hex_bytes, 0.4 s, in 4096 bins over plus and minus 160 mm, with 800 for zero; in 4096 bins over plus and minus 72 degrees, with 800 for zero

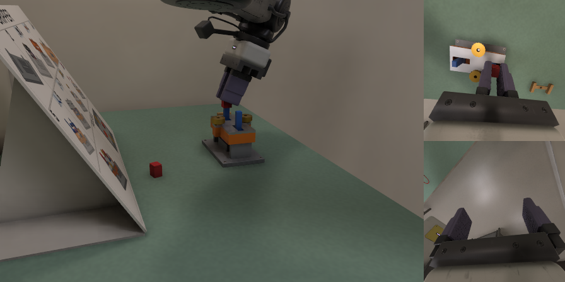R 368 -57 732, -12 99 -8, 15 10 98, 94. L 34 160 716, -37 92 -12, -29 1 96, 14. Base. Camera 264, 0 33 94, 100 -1 0

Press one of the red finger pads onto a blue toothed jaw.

8008008008008008000007DB800866800800800FEF800800800
